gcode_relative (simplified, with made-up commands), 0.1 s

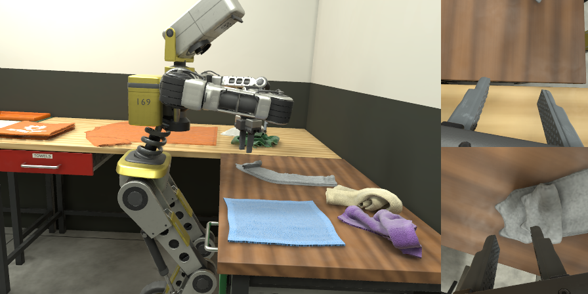R 294 74 874, -3 4 -100, 50 -86 -5, 37. L 368 291 919, -10 -46 -88, -98 22 0, 55. Base. Camera 135 -1266 1184, 5 97 -22, 100 -4 5

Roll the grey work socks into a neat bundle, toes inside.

T1 G91 G1 X-2.4 Y4.0 Z-6.1 A-1.6 B-0.9 C0.0 S36.7
